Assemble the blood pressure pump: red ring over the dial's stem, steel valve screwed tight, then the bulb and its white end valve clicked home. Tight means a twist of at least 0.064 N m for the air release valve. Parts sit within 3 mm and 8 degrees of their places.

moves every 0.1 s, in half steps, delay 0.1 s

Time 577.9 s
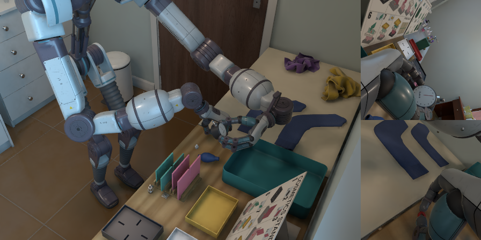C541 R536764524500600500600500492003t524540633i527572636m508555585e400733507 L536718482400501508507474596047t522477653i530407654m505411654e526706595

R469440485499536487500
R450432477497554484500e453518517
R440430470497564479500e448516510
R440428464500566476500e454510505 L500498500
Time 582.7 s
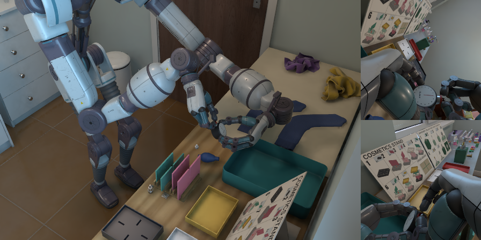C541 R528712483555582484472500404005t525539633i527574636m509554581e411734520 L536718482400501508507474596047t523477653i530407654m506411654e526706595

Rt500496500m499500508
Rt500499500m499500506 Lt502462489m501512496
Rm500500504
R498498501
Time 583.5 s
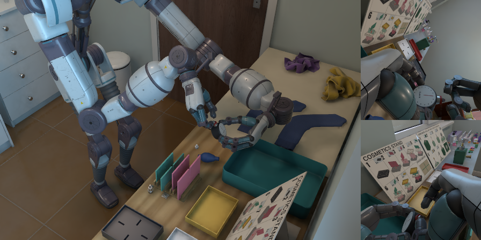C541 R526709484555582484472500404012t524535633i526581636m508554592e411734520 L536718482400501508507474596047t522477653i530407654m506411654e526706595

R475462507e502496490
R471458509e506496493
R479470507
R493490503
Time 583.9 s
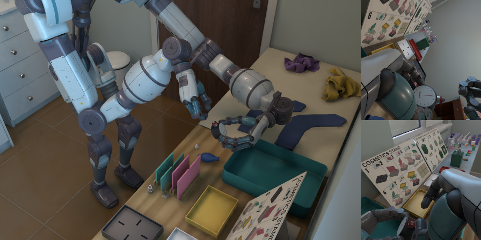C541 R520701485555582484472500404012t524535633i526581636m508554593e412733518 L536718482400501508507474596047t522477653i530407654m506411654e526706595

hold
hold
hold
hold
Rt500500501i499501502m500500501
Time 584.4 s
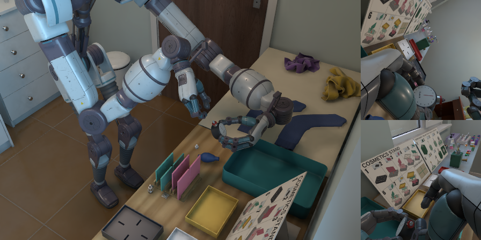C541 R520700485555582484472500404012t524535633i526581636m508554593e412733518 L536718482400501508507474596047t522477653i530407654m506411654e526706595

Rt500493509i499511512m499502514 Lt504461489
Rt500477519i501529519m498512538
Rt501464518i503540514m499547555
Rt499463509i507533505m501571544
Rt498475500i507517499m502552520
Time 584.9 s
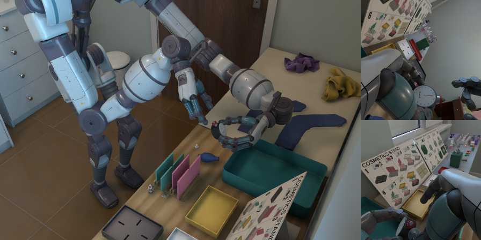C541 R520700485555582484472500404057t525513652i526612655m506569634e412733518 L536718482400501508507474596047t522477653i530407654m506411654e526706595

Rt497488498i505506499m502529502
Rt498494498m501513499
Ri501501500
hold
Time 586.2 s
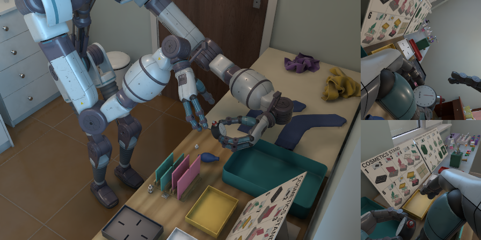C541 R520701485555582484473499404119t522486652i534629654m509630654e412733518 L536718482400501508507474596047t522477653i530407654m506411654e526706595

R409530440487474525500t500513501i500492500m500491500e396504426
R410534442489474525500t500512500i500491500m500490500e392500430
R417544447492472526500t499511500i500490500m500490500e385498440
R422550449492472526500t499511500i500490500m500489500e384492447
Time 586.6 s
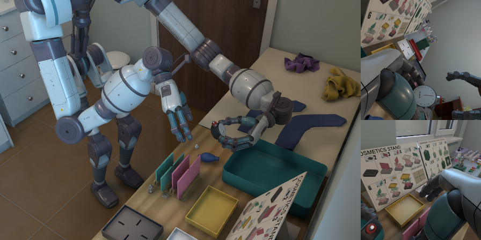C541 R501708473542590485491488401096t522502653i534618655m509620655e393734505 L536718482400501508507474596047t522477653i530407654m506411654e526706595

R426556452492472526500t500511500i500490500m500489500e382486452
R426564452494472525500t500511500i500490500m500489500e381482455
R431568454495470524500t500511500i500489500m500489500e383476459
R434572455495470524500t500510500i500489500m500489500e387470463
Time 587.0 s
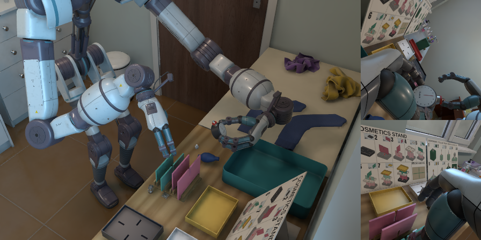C541 R485721463527595487515483403069t521516653i534605655m509606655e368732495 L536718482400501508507474596047t522477653i530407654m506411654e526706595

R437574458497470523500t500508500i500489500m500489500e393464467
R440578459500470524500t500508500i500489500m500489500e400460468 Lt505461489i498526494
R443580460500470524500t500508500i500489500m500490500e409456469
R446578463501472522500t500509500i500489500m500490500e420456473
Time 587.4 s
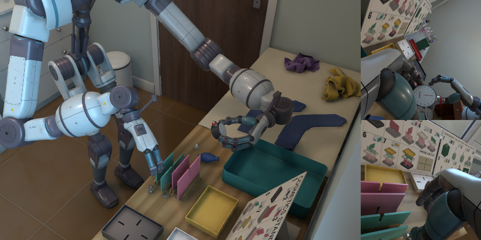C541 R471737455512599490539486409044t521526653i534590655m509591655e346724487 L536718482400501508507474596047t522477653i529407655m506411654e526706595

R465550476501482513500t500502500i500494500m500494500
R487518491t500503500i500496500m500494500
Rt500501499m500499499
Rt501505499i500496499m500498499
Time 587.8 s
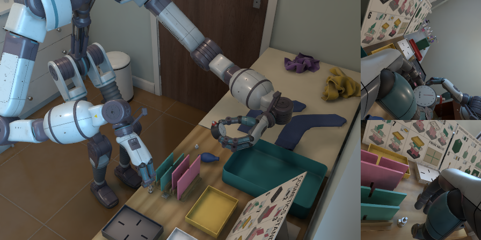C541 R465745450505599491549490414030t521532653i534582655m509582655e335718483 L536718482400501508507474596047t523477653i529407655m506411654e526706595

Rt500502500i500499500m500499500
Rt500501500i500499500m500499500
R507516501t500503499i500498499m500497499
R519546503500502500500t500500501i500501500m501500500
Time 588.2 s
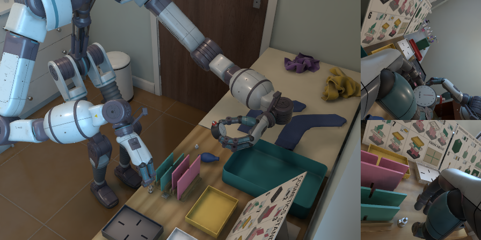C541 R465746450505599491549489414025t522535653i534580655m509581654e335718483 L536718482400501508507474596047t523477653i529407655m506411654e526706595

R522562505500504500500
R515554504t500499501m500501501 Lt502462489
R508540503
R503534501
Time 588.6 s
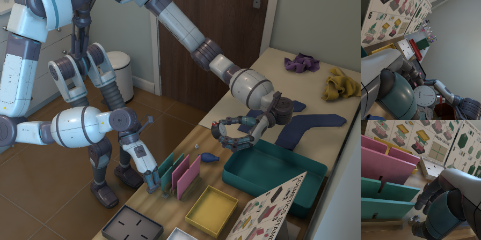C541 R469757451505599491548490413026t521535654i534581655m509581654e338722487 L536718482400501508507474596047t523477653i529407655m506411654e526706595

R501524502
R501512502
hold
hold
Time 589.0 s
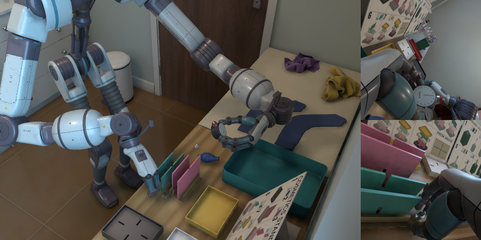C541 R469761452505599491548490413025t522535654i534581655m509581655e338724489 L536718482400501508507474596047t522477653i529407655m506411654e526706595

hold
Rt500505500i500496500m500496500
Rt500506500i500495500m500495500
Rt500506500i500494500m500495500
Rt500505500i500494500m500495500
Rt500505500i500494500m500495500
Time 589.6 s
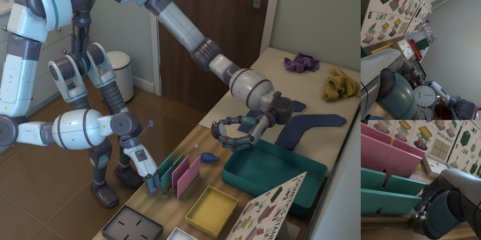C541 R469761452505599491548490413015t522541654i534576655m509577655e338724489 L536718482400501508507474596047t522477653i529407655m506411654e526706595

Rt500505500i500494500m500494500
Rt500505500i500494500m500494500
Rt500503499i500498499m500499499
Rt500508497i499497498m500497498
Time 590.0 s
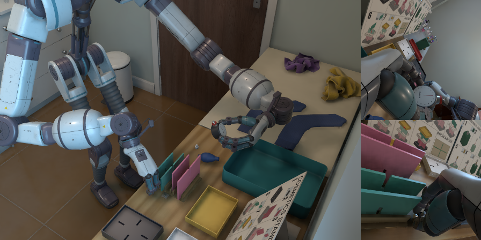C541 R469761452505599491548489413006t522544654i534570655m509571655e338724489 L536718482400501508507474596047t522477653i529407655m506411654e526706595

Rt501514495i498495497m500495497
R496476500t501515495i498493498m499493497e498492486 Lt501462489i501526494
R490436498e497482473
R488408497498486501500e484466459
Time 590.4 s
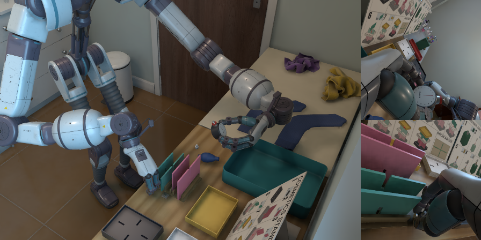C541 R469759452505599491548490413004t522546653i534570655m509572655e338723489 L536718482400501508507474596047t522477653i529407655m506411654e526706595

R489410500496462502500i499492497e462442445
R495426502495436502500e439416429
R502438505492414501500e429390416
R509448511492402501500
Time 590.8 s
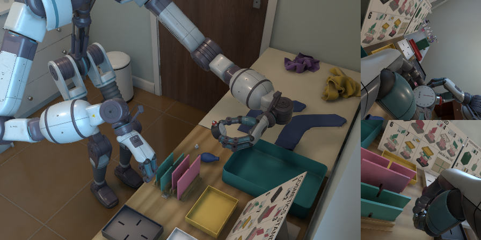C541 R467742452507599489568487427003t521547653i534569655m508571655e331712478 L536718482400501508507474596047t520477653i531407655m506410654e526706595

R513454514489400500500 Lt505462489
R516458517489404500500
R519464518489412500500
R521468517490416502500
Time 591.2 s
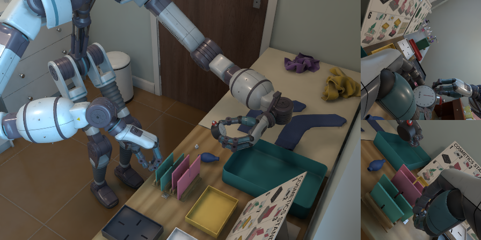C541 R470732454513598486598486488003t521547653i534569655m508571655e323689461 L536718482400501508507474596047t521477653i531407655m506410654e526706595

R523472516490418502500
R525472517488418503500
R529472520485414505500
R532472523480406505500
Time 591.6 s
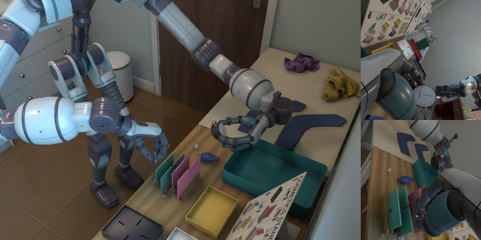C541 R474725458519597485588490546003t521547653i534569655m508571655e330679452 L536718482400501508507474596047t521477653i531407655m506410654e526706595

R536472526476400506500
R538472527475398509500
R538472527472400511500
R538472527469400510500
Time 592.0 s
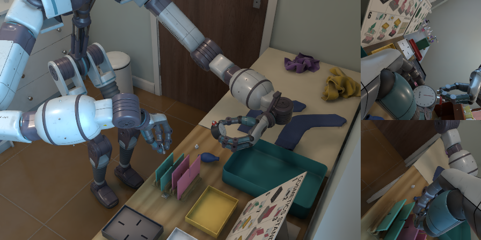C541 R482720463526595484539505592003t521547653i534569655m508571655e351679447 L536718482400501508507474596047t521477653i531407655m506410654e526706595

R539472528467400510500 Lt506462489
R539470528464402512500
R539472528462402513500t503513496
R538472527460404514500e618450495
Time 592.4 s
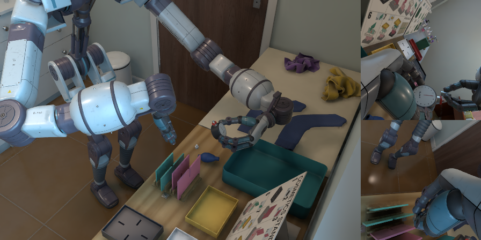C541 R490714468534593482469528591003t521547653i534569655m508571655e377675443 L536718482400501508507474596047t522477653i531407655m506411654e526706595

R538472527457404513500e608444497
R538472527456406513500e599444501
R537472529454406514500e593444506
R538472531454406514500e582440507
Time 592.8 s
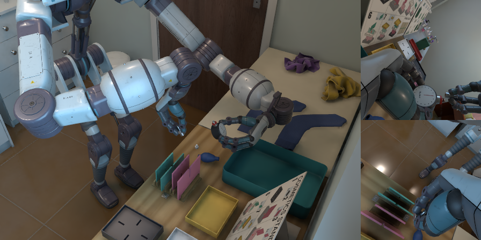C541 R498708474539590480419544539003t522547653i534569655m508571655e398665443 L536718482400501508507474596047t522477653i531407655m506411654e526706595

R537472529451408513500e573432506
R537474529449410514500e566424505
R534476526451416513500e555422506
R527482521463436510500e537438505
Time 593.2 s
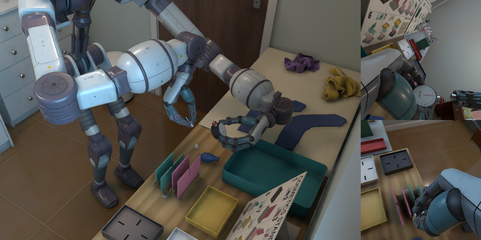C541 R506703479545587478413536466003t522547653i534569655m508571655e413651444 L536718482400501508507474596047t522477653i531407655m506411654e526706595

R520488515473454508500
R516490510478464505500
R515490513478466505500e526426504
R517490512478466505500e535374509
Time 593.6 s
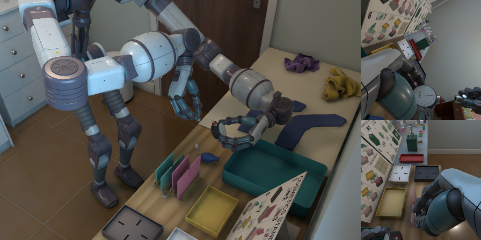C541 R510699483548585477432519429003t522547653i534569655m508571655e419641445 L536718482400501508507474596047t522477653i531407655m506411654e526706595

R517490514478464505500i497492497e543340522
R517492512478464505500e549338541
R516492510477464508500e551346554
R516492510477466508500e555360569
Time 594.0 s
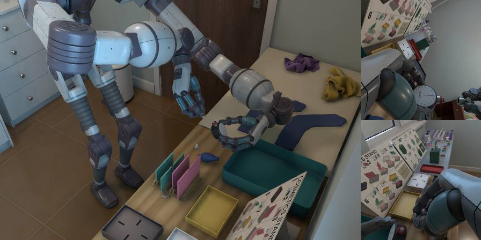C541 R514698485552582476453504412003t522547653i533570655m508570654e428611450 L536718482400501508507474596047t522477653i531407655m506411654e526706595

R518498510479468507500e554388570
R524510505483474506500e549424566
R524518500487482506500e538458546
R513514501e521486521
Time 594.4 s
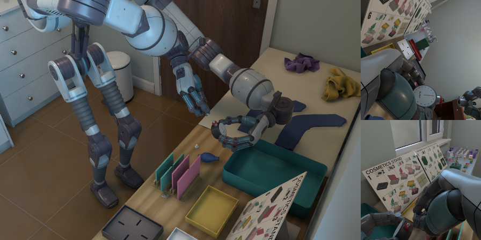C541 R519698487554581475474488404003t522547653i533570655m508570654e439588464 L536718482400501508507475596047t522477653i531407655m506411654e526706595

R504500500498496501500e506496508
Rt502509497i499493497m501495497e497496499
Rt502508498i499493498m501496498
R502500499500502500500
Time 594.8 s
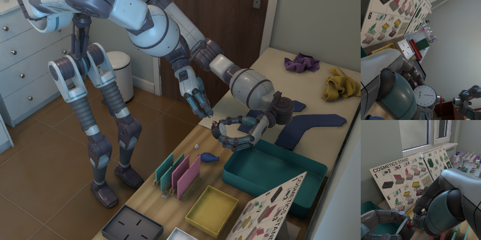C541 R520700487553581475479484403003t522547653i533570655m508570654e442586467 L536718482400501508507474596047t522477653i531407655m506411654e526707595

R506504499497504503500e516496515
R508510499496504506500e527486530
R508508499494504507500e528482533
R506510499496504506500t501510497e522490525
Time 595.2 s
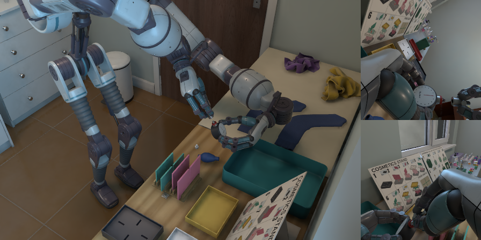C541 R521700486551581473477483404003t522546653i534569655m509571655e445585470 L536718482400501508507474596047t522477653i531407655m506411654e526706595

R504512498t501509497e516500515
R505510498e510506507
hold
hold
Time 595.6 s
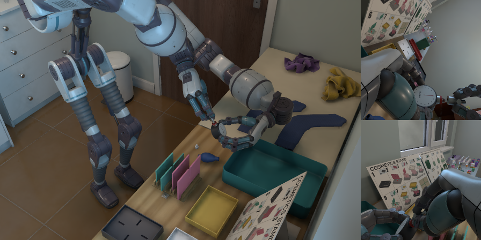C541 R522702486549582471476480405003t522546653i534569655m509571655e448584473 L536718482400501508507475596047t522477653i531407655m506411654e526706595

hold
hold
hold
R499500498
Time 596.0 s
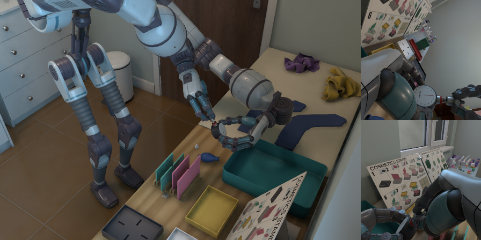C541 R522703486549582471476480405003t522546653i534569655m509571655e448585473 L536718482400501508507474596047t522477653i531407655m506411654e526706595

R499502498
R501504497
R504506498
R505506498
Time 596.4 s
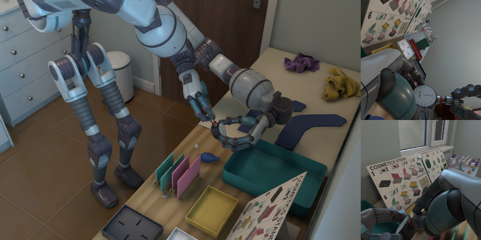C541 R522703485549582471476481405003t522546653i534569655m509571655e448585473 L536718482400501508507474596047t522477653i531407655m506411654e526706595

R504506500
R502504499
hold
hold
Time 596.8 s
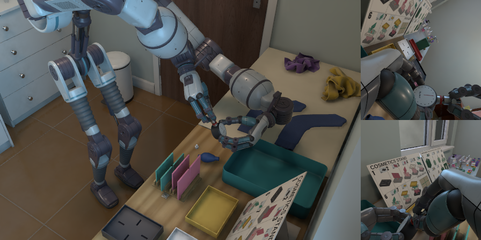C541 R523704485549582471476480405003t522546653i534569655m509571655e449586473 L536718482400501508507474596047t522477653i531407655m506411654e526706595

R500500500
R502500499504506498500
R502500499531536490500
R501500497560568482500t502510497m499495497
R500500496574584473500t503511497i498493497m499494497
